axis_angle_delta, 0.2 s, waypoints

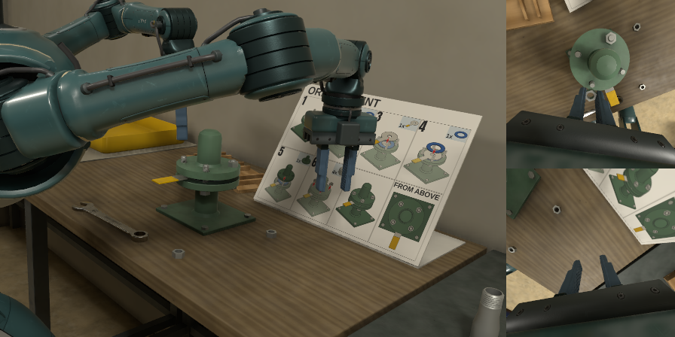R 548 -162 146, 1 0 -100, 98 -19 1, 34. L 363 116 174, 8 -3 -100, -30 -96 1, 18. Base. Camera 53 -894 412, 41 87 -28, 91 -40 8

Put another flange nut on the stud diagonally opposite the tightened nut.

right position: 0.0 0.0 0.0
left position: 0.2 -0.3 -0.4; rotation: -0.46 -0.59 0.66 0.4; gripper: 1.2
base: 0.0 0.0 0.0
